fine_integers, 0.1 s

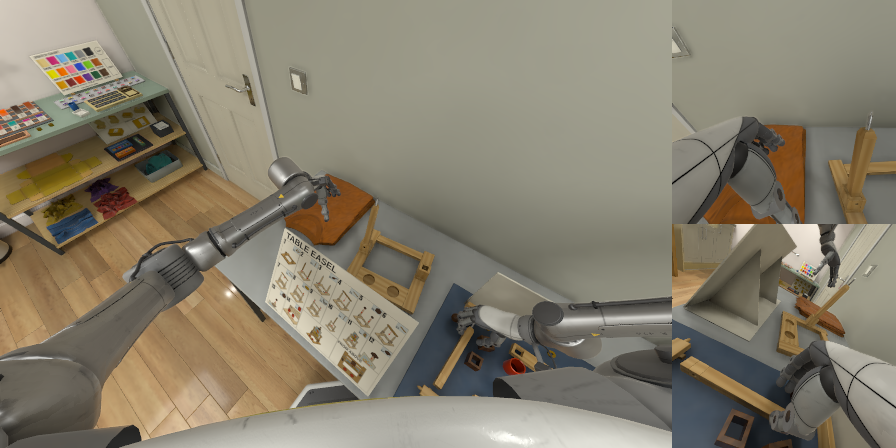R 276 -415 73, -7 10 -99, 78 63 1, 34, tips 14 25 134, 25 75 136, 7 76 135, -11 76 132. L 692 -57 214, -19 -36 -91, -95 30 8, 104, tips 9 10 133, 25 -112 135, 6 -113 135, -11 -113 131. Base. Camera 131 -11 824, 62 -6 -79, -11 -99 0
27555,-41456,7289,-13034,-27406,-906,3402,1441,2529,13412,2501,7547,13552,672,7555,13547,-1143,7602,13152,69240,-5704,21387,16430,-22044,2574,10370,877,992,13309,2489,-11245,13485,650,-11259,13531,-1135,-11318,13131,0,0,0

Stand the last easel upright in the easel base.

27537,-41596,6631,-12764,-27657,-714,3456,1442,2488,13398,2496,7474,13554,669,7473,13545,-1096,7598,13156,69223,-5680,21394,16390,-22048,2564,10370,877,991,13309,2492,-11246,13485,651,-11256,13531,-1136,-11318,13131,13,13,4
